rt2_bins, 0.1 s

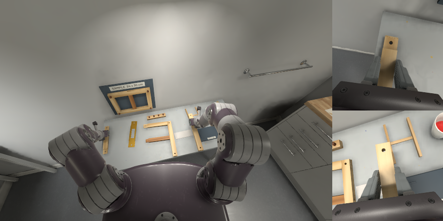R 500 -236 125, 52 5 -85, 8 -100 -1, 34. L 489 462 24, 53 10 -84, 17 -99 -1, 33. Base. Camera 17 -3 939, 59 -3 -80, -6 -100 0

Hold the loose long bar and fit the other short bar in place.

0 128 128 128 128 128 128 255 128 128 128 128 128 128 192 128 128 128
